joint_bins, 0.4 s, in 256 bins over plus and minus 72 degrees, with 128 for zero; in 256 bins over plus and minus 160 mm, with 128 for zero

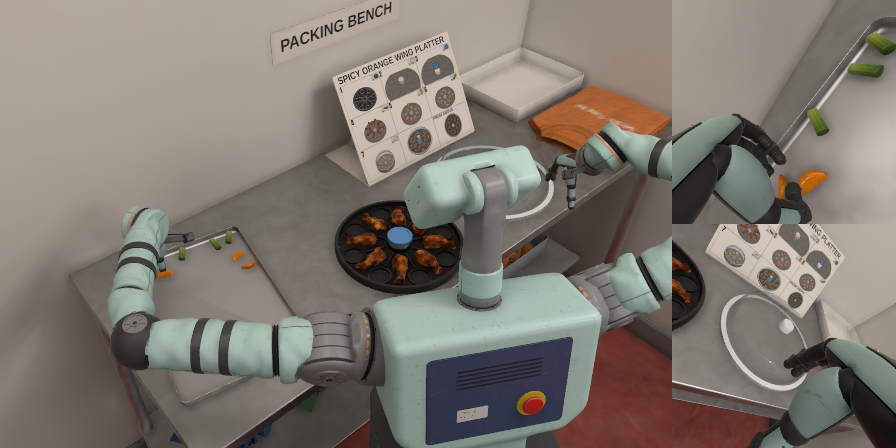R joints 49 131 -23 133 -92 57 -151, 423 -331 191, 0 0 -100, 100 0 0, 81, tips 13 -10 103, 18 89 104, 3 90 105. L joints 28 91 -14 88 99 -68 38, 536 541 41, -7 0 -100, -98 -19 7, 13, tips 14 -21 90, 14 -55 91, 5 -36 62. Torso joints 157. Base. Camera -511 337 1024, 74 -14 -66, -20 -98 -1

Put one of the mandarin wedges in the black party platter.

128 128 128 128 128 128 128 255 128 128 128 128 128 128 128 128 128 125 123 126 128 121 134 127 40 128 128 128 128 127 128 128 128 128 128 128 128 128
